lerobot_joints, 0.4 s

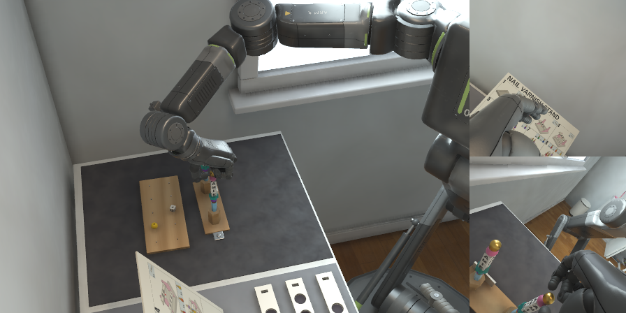R joints 81 57 -98 70 109 -106 -149, 387 -426 158, 0 0 -100, -95 32 0, 11, tips 17 28 107, 17 66 108, 6 43 74, -10 40 66, -22 39 59. L joints 31 29 -10 105 83 -56 51, 511 105 387, -5 -98 -18, -100 5 1, 96, tips 15 12 123, 21 -106 124, 4 -106 125, -13 -107 122, -28 -104 102. Torso joints 354. Base. Camera 944 234 1088, -48 -51 -71, -73 69 0
{"right_j1.pos": 81.1, "right_j2.pos": 57.5, "right_j3.pos": -97.7, "right_j4.pos": 69.9, "right_j5.pos": 109.5, "right_j6.pos": -105.7, "right_j7.pos": -149.0, "right_grip.pos": 12, "right_thumb_x.pos": 17.5, "right_thumb_y.pos": 28.2, "right_thumb_z.pos": 106.5, "right_index_x.pos": 17.5, "right_index_y.pos": 66.1, "right_index_z.pos": 107.9, "right_middle_x.pos": 5.8, "right_middle_y.pos": 43.0, "right_middle_z.pos": 73.9, "right_ring_x.pos": -9.8, "right_ring_y.pos": 40.1, "right_ring_z.pos": 65.9, "right_little_x.pos": -21.6, "right_little_y.pos": 39.3, "right_little_z.pos": 59.3, "left_j1.pos": 31.4, "left_j2.pos": 29.5, "left_j3.pos": -10.5, "left_j4.pos": 104.8, "left_j5.pos": 82.9, "left_j6.pos": -56.2, "left_j7.pos": 51.0, "left_grip.pos": 100, "left_thumb_x.pos": 15.0, "left_thumb_y.pos": 12.0, "left_thumb_z.pos": 123.1, "left_index_x.pos": 21.1, "left_index_y.pos": -105.6, "left_index_z.pos": 124.2, "left_middle_x.pos": 4.0, "left_middle_y.pos": -106.2, "left_middle_z.pos": 125.3, "left_ring_x.pos": -12.6, "left_ring_y.pos": -106.9, "left_ring_z.pos": 121.5, "left_little_x.pos": -28.2, "left_little_y.pos": -104.4, "left_little_z.pos": 102.2, "t1.pos": 353.7, "forward.pos": 0.0, "left.pos": 0.0, "turn_left.pos": 0.0}

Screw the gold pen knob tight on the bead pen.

{"right_j1.pos": 80.9, "right_j2.pos": 57.7, "right_j3.pos": -97.5, "right_j4.pos": 69.6, "right_j5.pos": 109.8, "right_j6.pos": -105.5, "right_j7.pos": -148.5, "right_grip.pos": 4, "right_thumb_x.pos": 17.5, "right_thumb_y.pos": 33.2, "right_thumb_z.pos": 106.5, "right_index_x.pos": 18.5, "right_index_y.pos": 59.7, "right_index_z.pos": 108.1, "right_middle_x.pos": 5.7, "right_middle_y.pos": 43.1, "right_middle_z.pos": 74.2, "right_ring_x.pos": -9.8, "right_ring_y.pos": 40.1, "right_ring_z.pos": 66.0, "right_little_x.pos": -21.6, "right_little_y.pos": 39.3, "right_little_z.pos": 59.8, "left_j1.pos": 31.4, "left_j2.pos": 29.5, "left_j3.pos": -10.5, "left_j4.pos": 104.8, "left_j5.pos": 82.9, "left_j6.pos": -56.2, "left_j7.pos": 51.0, "left_grip.pos": 100, "left_thumb_x.pos": 15.0, "left_thumb_y.pos": 11.9, "left_thumb_z.pos": 123.1, "left_index_x.pos": 21.1, "left_index_y.pos": -105.6, "left_index_z.pos": 124.2, "left_middle_x.pos": 4.0, "left_middle_y.pos": -106.2, "left_middle_z.pos": 125.3, "left_ring_x.pos": -12.6, "left_ring_y.pos": -106.9, "left_ring_z.pos": 121.5, "left_little_x.pos": -28.2, "left_little_y.pos": -104.4, "left_little_z.pos": 102.2, "t1.pos": 353.7, "forward.pos": 0.0, "left.pos": 0.1, "turn_left.pos": 0.0}
